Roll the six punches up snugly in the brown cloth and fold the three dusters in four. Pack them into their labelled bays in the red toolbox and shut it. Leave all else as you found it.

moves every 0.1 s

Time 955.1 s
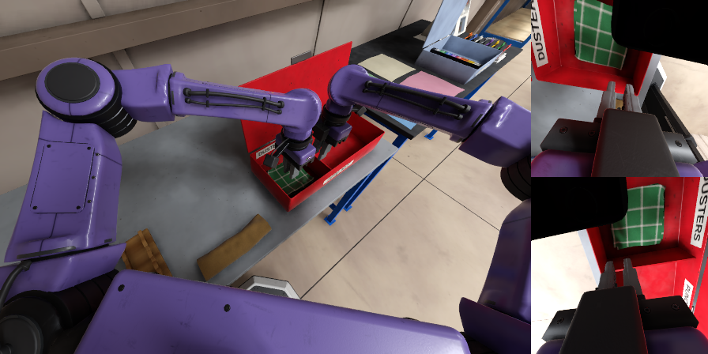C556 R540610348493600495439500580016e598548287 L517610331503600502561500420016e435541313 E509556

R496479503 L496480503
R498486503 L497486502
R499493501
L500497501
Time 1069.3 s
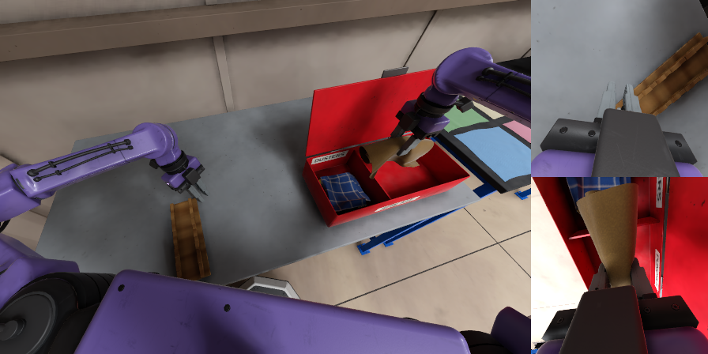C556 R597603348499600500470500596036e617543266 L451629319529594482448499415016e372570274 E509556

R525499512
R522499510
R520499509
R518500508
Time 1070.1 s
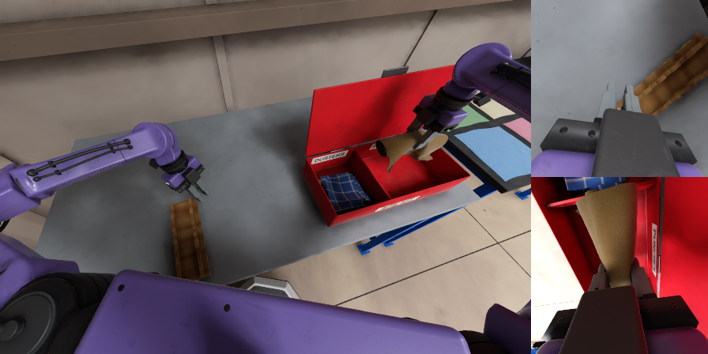C556 R612604355499600500471500596036e615546271 L451629319529594482448499415016e372570274 E509556

R511500505
R508500503
R506500503
R504499502
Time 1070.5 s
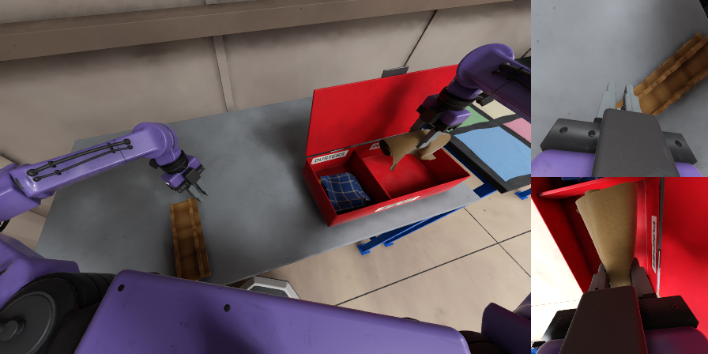C556 R616605356500600500471500596036e614548273 L451629319529594482448499415016e372570274 E509556

R503498501
hold
hold
hold
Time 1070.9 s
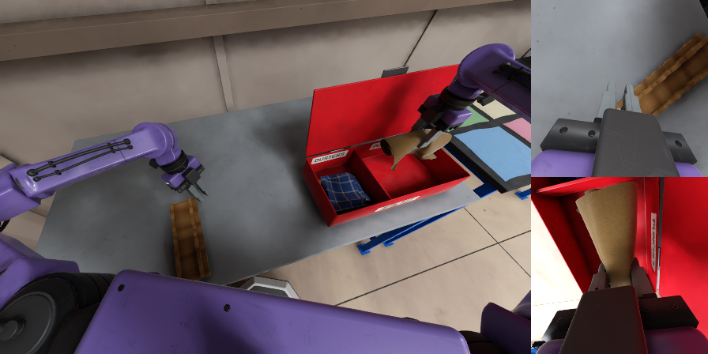C556 R617605357500600500471500596036e614548273 L451629319529594482448499415016e372570274 E509556

hold
hold
hold
R499497499
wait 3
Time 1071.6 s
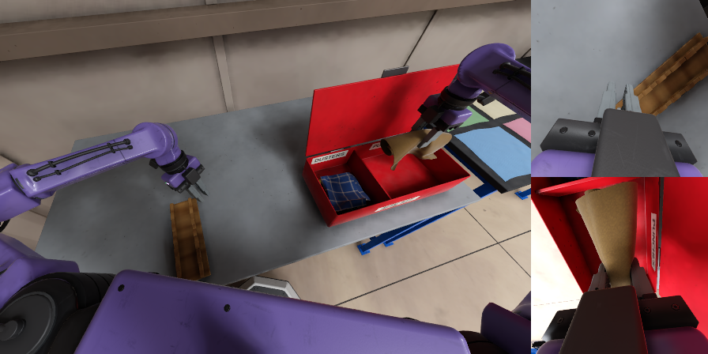C556 R617605357500600500471500596036e614548273 L451629319529594482448499415016e372570274 E509556

hold
hold
R499498500
R499499500
R499500500501500500500
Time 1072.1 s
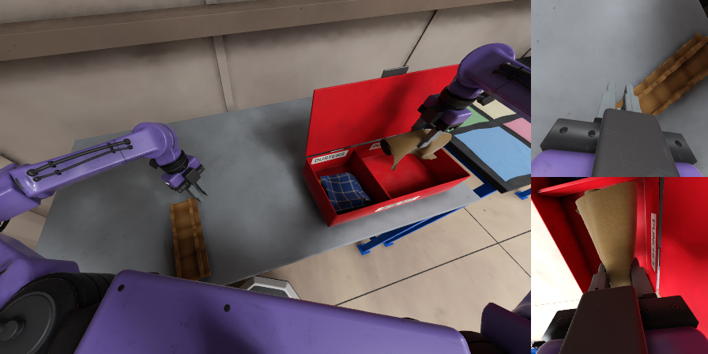C556 R617605357500600500471500596036e614548273 L451629319529594482448499415016e372570274 E509556

R499502501502500500500
R499504502503500501500
R498506503504500501500
R498508504505500501500
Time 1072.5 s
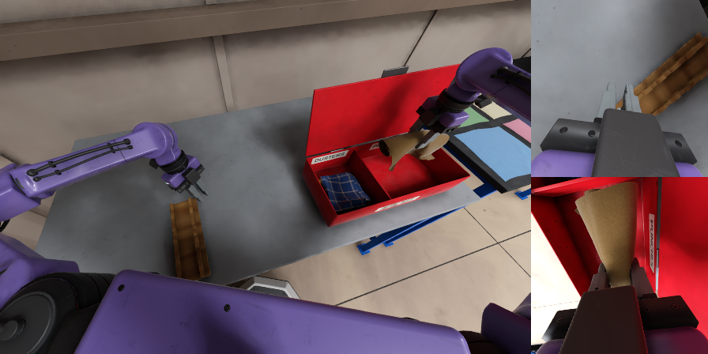C556 R617607358499600503471497596036e615549272 L451629319529594482448499415016e372570274 E509556

R498509505506500502500
R498510505506500502500
R498510505506500502497
R498510505506500502500
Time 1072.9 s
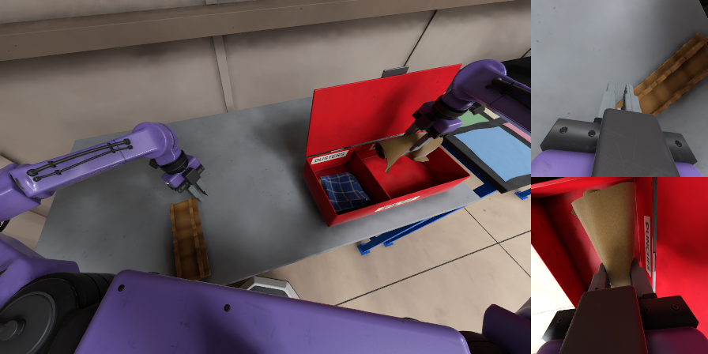C556 R616612360497599510471489595036e617550270 L451629319529594482448499415016e372570274 E509556

R498509505506500502500
R498510505507500502500
R498510505507500501500e507508495
R498510504507500502500e508510494
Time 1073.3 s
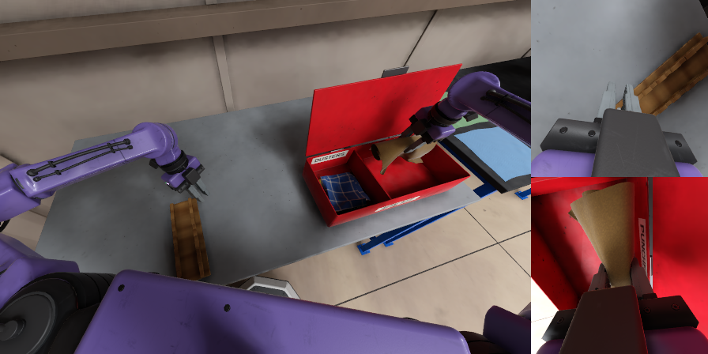C556 R615616362494598518471481594036e619553268 L451629319529594482448499415016e372570274 E509556

R498510505507500502500
R498510505507500502500
R498510506508500502500
R497509505508500502500
